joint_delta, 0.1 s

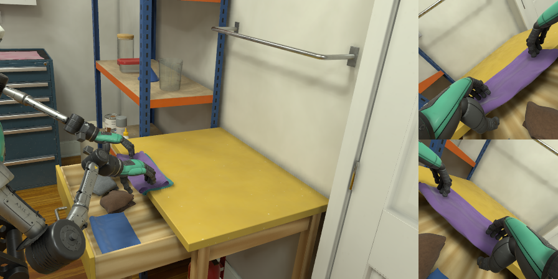R joints 38 20 -61 106 -5 -65 59, 510 53 874, 33 15 -93, 92 20 35, 55, tips 15 12 124, 21 82 125, 4 81 125, -13 82 122, -27 85 109. L joints 49 77 -72 116 11 -27 73, 513 255 874, 34 -14 -93, -91 19 -36, 55, tips 15 -12 124, 21 -82 126, 4 -81 125, -12 -82 121, -28 -84 109. Torso joints 278. Base. Camera 140 -1018 1515, 47 80 -38, 87 -48 7

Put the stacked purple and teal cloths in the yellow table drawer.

R462514485500369567565501t500499500i500500500m500501500r500501500l500500500 L370494585492202525737501t500500500i500500500m500499500r500500500l500501500 B500500500
